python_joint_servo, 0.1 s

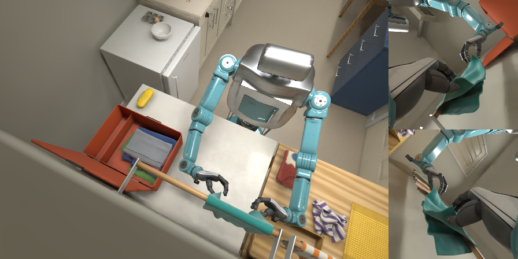R joints 72 5 -39 32 -21 69 -9, 698 -5 306, 73 60 33, -68 63 37, 24, tips 15 39 124, 21 76 125, 4 79 125. L joints 67 17 -16 36 -38 80 4, 694 169 313, 76 -56 33, 65 66 -37, 17, tips 15 -46 124, 21 -78 125, 4 -79 126. Torso joints 271. Base. Camera 863 -54 1278, -37 -18 -91, -46 89 2
right.servo_j([1.254, 0.088, -0.683, 0.550, -0.367, 1.200, -0.158])
right.gripper.move(0.024)
right.move_thumb(0.015, 0.039, 0.124)
right.move_index(0.021, 0.076, 0.125)
right.move_middle(0.004, 0.079, 0.125)
left.servo_j([1.164, 0.296, -0.277, 0.634, -0.668, 1.401, 0.069])
left.gripper.move(0.017)
left.move_thumb(0.015, -0.046, 0.124)
left.move_index(0.021, -0.078, 0.125)
left.move_middle(0.004, -0.079, 0.126)
torso.move(0.271)
base.move(0.000, 0.000, 0.000)

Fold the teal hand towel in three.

right.gripper.move(0.018)
right.move_thumb(0.015, 0.041, 0.124)
right.move_index(0.021, 0.073, 0.125)
right.move_middle(0.004, 0.074, 0.125)
left.gripper.move(0.013)
left.move_index(0.021, -0.073, 0.125)
left.move_middle(0.004, -0.074, 0.126)
